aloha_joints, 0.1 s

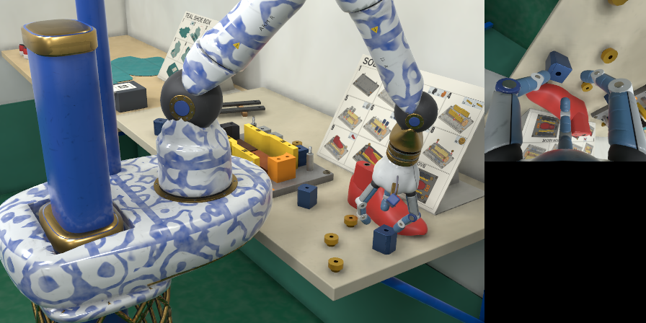R joints 45 35 12 119 13 34 -150, 394 -165 891, 4 26 -96, -23 94 25, 54, tips 0 -35 147, 30 18 146, -30 17 147. Torso joints 591. Base. Camera -402 -961 1487, 47 79 -40, 86 -51 -1
[0.794, 0.614, 0.204, 2.079, 0.225, 0.590, -2.615, 0.38, 0.000, -0.035, 0.147, 0.030, 0.018, 0.146, -0.030, 0.017, 0.147, 0.591, 0.000, 0.000, 0.000]

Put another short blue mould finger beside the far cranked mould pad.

[0.703, 0.517, 0.222, 2.151, 0.210, 0.617, -2.527, 0.38, 0.000, -0.034, 0.147, 0.030, 0.017, 0.146, -0.030, 0.018, 0.147, 0.591, 0.000, 0.000, 0.000]
